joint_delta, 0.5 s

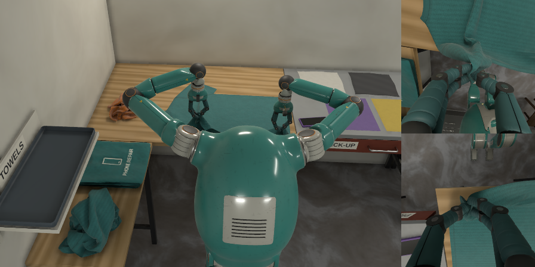R joints 100 71 -61 115 103 -98 -22, 427 -191 895, -16 0 -99, 0 100 0, 0, tips 0 -7 145, 12 7 147, -12 9 146. L joints 103 78 -50 123 -73 103 -12, 410 209 973, 1 1 -100, 9 -100 -1, 0, tips 0 12 145, 12 -1 146, -12 -2 146. Torso joints 386. Base. Camera -1081 133 2074, 77 3 -63, 4 -100 0

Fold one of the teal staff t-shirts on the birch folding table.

R509459487380533452431500t500524485i500479489m500480490 L541465440381468500362500t500475486i500519490m500518490 B500500500
